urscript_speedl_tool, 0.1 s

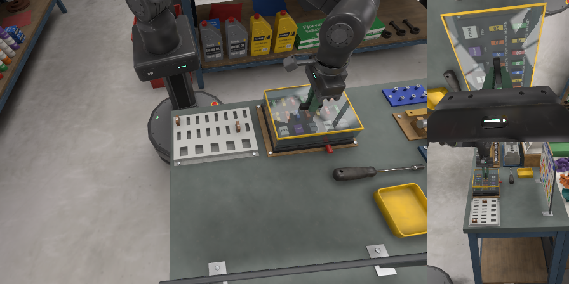R 224 493 400, 0 100 0, -9 0 100, 13. Base. Camera 588, -8 86 51, 100 9 0

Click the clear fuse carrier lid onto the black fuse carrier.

speedl(in_tool([-0.001, 0.000, 0.026, 0.00, 0.00, 0.00]), a=5)
rq_move(255)
set_base([0.000, 0.000, 0.00])
